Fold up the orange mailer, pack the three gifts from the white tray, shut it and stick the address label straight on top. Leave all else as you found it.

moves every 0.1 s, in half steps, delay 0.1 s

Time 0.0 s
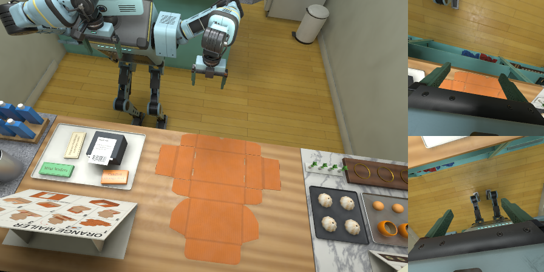C560 R416662436500600499400500509110e345636443 L522676415500600500600500490110e542636488

hold
R500496500 L500496500
R501484501e507502490 L501484501e504494499
R500470503e512498486 L500470503e507482499
R500458503e511486492 L499458501e504468499
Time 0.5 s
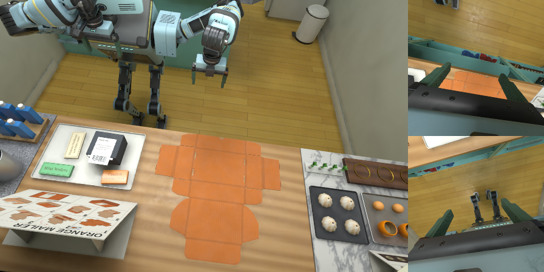C560 R417659436500600499400500509110e346636442 L522674415500600500599500490110e542636488

R499450501499500501500e513476496 L500450500e499462499
R500450500e511472500 L500450500e500460500
R503456500e507468502 L500454500e500460500
R501456499e504462504 L500454500497500500500e499460501
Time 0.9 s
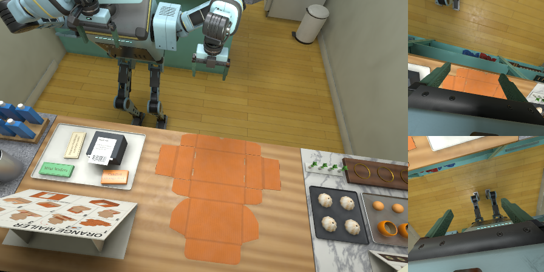C560 R416648437500600498400500509110e348631441 L522663415500600500600500490110e543627487

R500458500e500462506 L500458500e499460501
R499462501e498462507 L500462500500500500500e499460499
R500462500e498460507 L500462497e499460499
R500460497e498460507 L499460499e499460499
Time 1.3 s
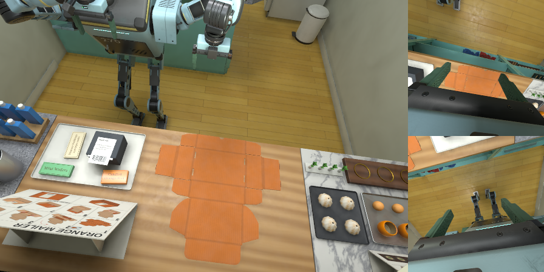C560 R417639437500600498400500509110e349623443 L522653415500600499600500490110e542618488

R500460497e498460507 L500460500e499460499
R500464500e499462504 L500464500e500462500
R499474499e496468501 L500474497e503466497
R500488497501500499500e494484500 L500490497e503482497
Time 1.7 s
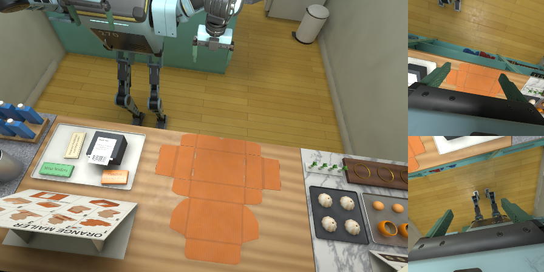C560 R417631437500600499400500509110e349614444 L521645415500600499600500490110e542610488

R500498497 L499500499503500500500e501498496
Le500504497
hold
L501498501
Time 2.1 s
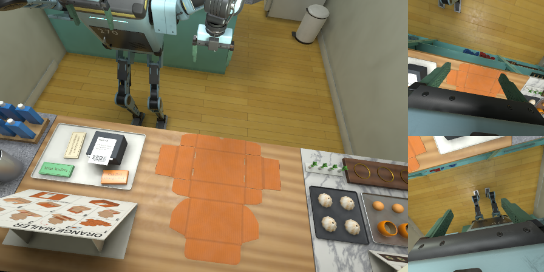C560 R416630436500600499400501509110e348612444 L521645415500600501600500490110e543608487

hold
B500501500
B501503500
B502506500
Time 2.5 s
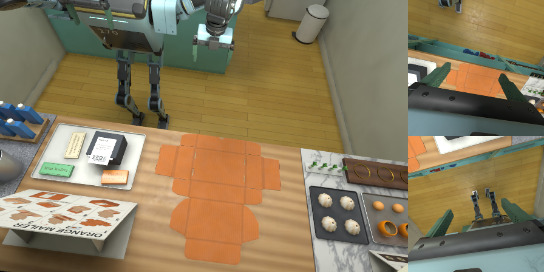C560 R416630436500600499400501509110e348612444 L522645415500600501600500490110e543608487

B504509500
B505512500
B505514500
B506517499
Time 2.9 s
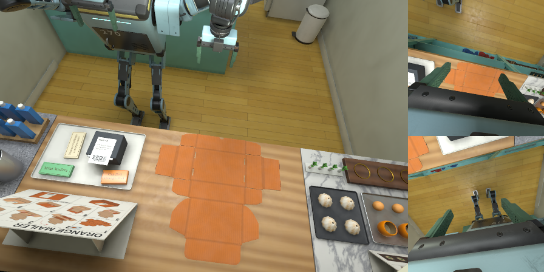C560 R421630434501600499400501509110e352612442 L526645412500600501600500490110e546608485

B507520499
B508522500
B509524500
B510526499
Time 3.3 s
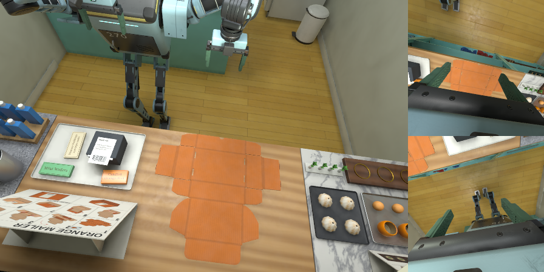C560 R429630430500600499400501509110e360612439 L535645408500600501600500490110e554608481

B511528499
B512530499
B512532499
B513534500
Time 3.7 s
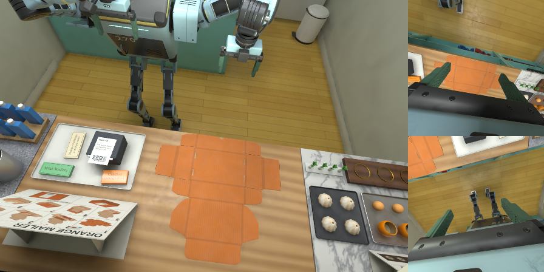C560 R441630424501600499400501509110e372612433 L546645402500600501599500490110e566608475

B513535500
B513536499
B514537499
R500500500 B514538499
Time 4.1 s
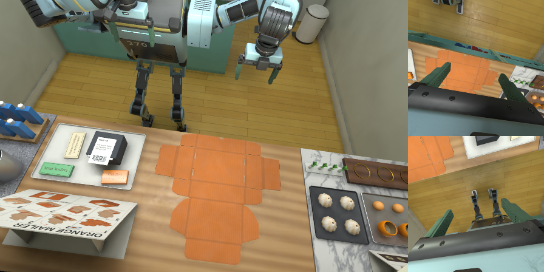C560 R456630416500600499400501509110e386612426 L561645394500600501599500490110e581608467

B514539499
B515539499
B515539499
B515539499
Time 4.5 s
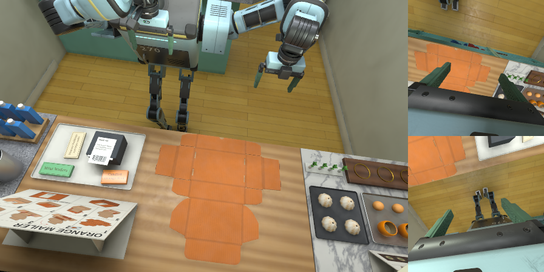C560 R473630408500600499400501510110e403612418 L578645386500600501599500489110e597608459

B514539499
B514538500
B514537500
B514537499
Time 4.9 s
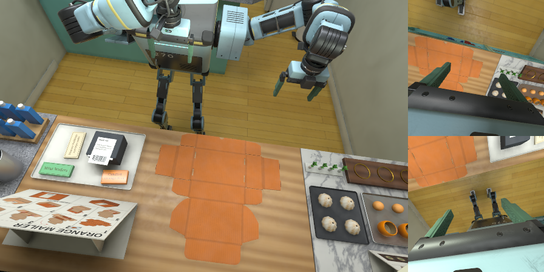C560 R489630400500600499400500510110e419612410 L594645377500600501599500489110e614608450

B514536499
B513534499
B512533499
B512532499
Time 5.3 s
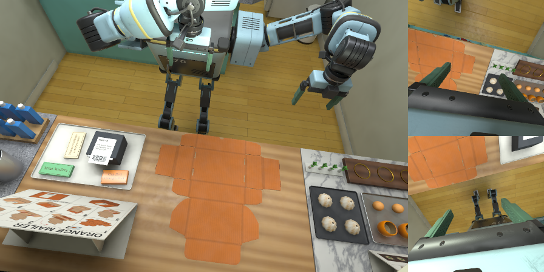C560 R504630392500600499401500510110e434612402 L609645369500600501599500489110e629608442

B511530500
B510527500
B510525499
B509523499
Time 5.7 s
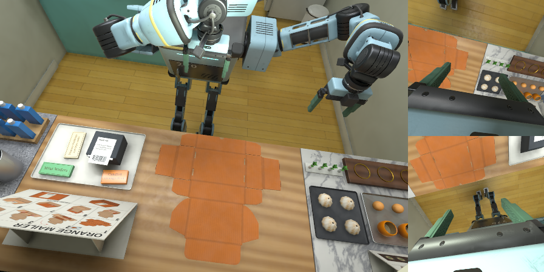C560 R516630386500600499401500510110e447612396 L621645363500600501599500489110e641608436

B508521500
B507519500
B506516500
B505513500
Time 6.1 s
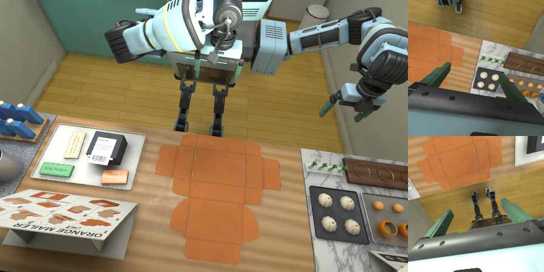C560 R524630382500600499401500510110e455612391 L629645358500600501599500489110e650608431

B504511500
B503508499
B502505499
hold
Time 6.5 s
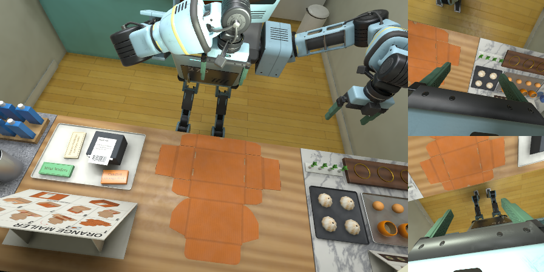C560 R528630380500600499401500511110e460612389 L633645356500600501599500488110e655608428

hold
hold
hold
hold
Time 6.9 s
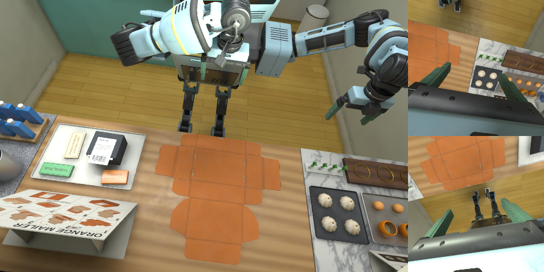C560 R528630380500600499401501511110e460612389 L633645356500600501599500488110e655608428

hold
R501502499
R507506496499498496500
R514510495497498494500
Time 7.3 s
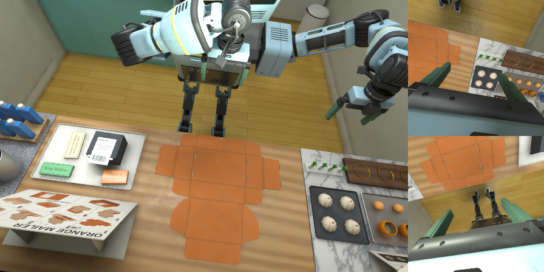C560 R528630379500600499401501511110e461612389 L633645356500600501599500488110e655608428

R519514490496498493500
R526518489495496489500
R531522486493494484500
R537524484492492483500e506532483
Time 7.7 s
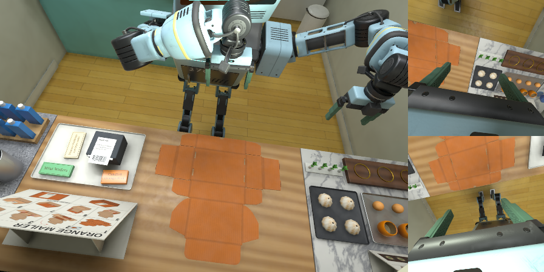C560 R534634377508600496401509507110e461614387 L633645356500600501599500488110e655608428

R544526482490492481500
R551526481489490477500
R557524481488488473500e504544482
R562522484486488469500e506550480
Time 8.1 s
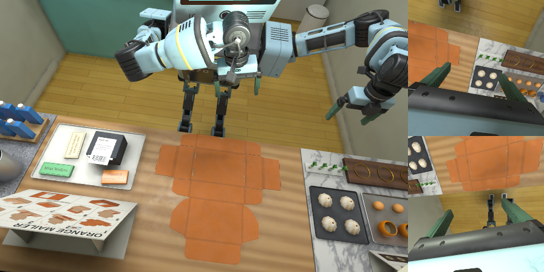C560 R544639373525596489403525499110e462621384 L633645356500600501599500488110e655608428

R567520485485486467500e507554482
R568514487484486463500e506556483
R572506491481484460500e504560485
R574496495479482456500e507562487 Le499498501
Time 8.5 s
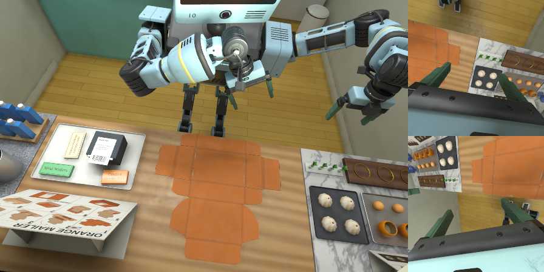C560 R559643370550585483414548485110e463633380 L633645356500600501599500488110e655607428

R574484501478482452500e509568489
R569474505475482449500e511570492
R562458512472482446500e511574495
R553446518473484443500e513580499
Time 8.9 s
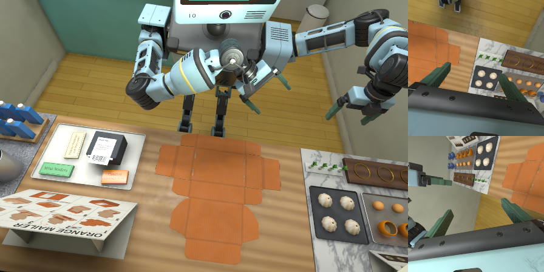C560 R575638371580557479440571463110e466647377 L633644356500600501599500488110e655607428

R541434519470486440500e511580503
R527424519464488440500
R513422510458492443500
R503426500450498448500e504550507
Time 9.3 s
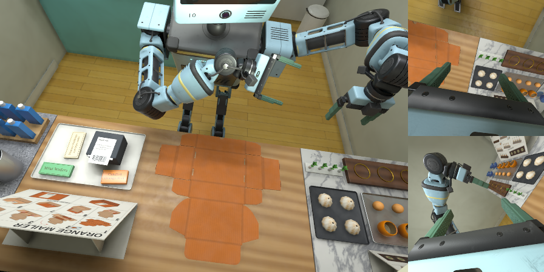C560 R582623374597512480479577440110e468663378 L633645356500600501599500488110e655607428

R497434494441504457500e500534506
R497446491433508465500e494518503
R497458494425510472500e490506501
R499474501421512479500e489502500
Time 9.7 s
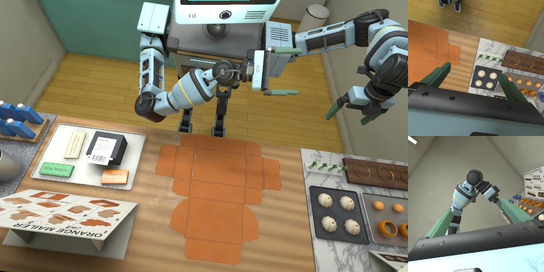C560 R582610374595476481496550414110e468671379 L633645356500600501599500488110e655607428

R501486513417510483500e487496498
R502502525414508486500e490494498
R504520538412506490500
R505540545412502496500
